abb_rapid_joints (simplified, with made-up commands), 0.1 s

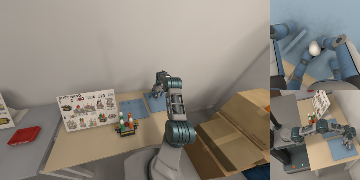R joints 41 -30 56 63 0 61 -103, 683 -203 28, 0 0 -100, -4 100 0, 108, tips 0 -64 158, 20 0 159, 0 64 158, -20 0 159. Torso joints 589. Base. Camera 23 149 748, 74 -13 -67, -17 -99 0
MoveAbsJ [40.8,-29.8,56.0,63.1,-0.5,60.8,-102.9], v10, fine, tool0;
g_MoveTo 108.3;
Set_thumb [0.0,-63.6,157.9];
Set_index [19.9,0.0,159.3];
Set_middle [0.0,63.7,157.9];
Set_ring [-20.0,0.0,159.3];
Set_torso [588.7];
Set_base [0.0,0.0,0.0];

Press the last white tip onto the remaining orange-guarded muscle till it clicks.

g_MoveTo 108.6;
Set_thumb [0.0,-63.7,157.4];
Set_index [11.1,0.0,155.4];
Set_middle [0.0,64.1,157.9];
Set_ring [-11.0,0.0,155.3];
Set_base [0.0,0.1,0.0];
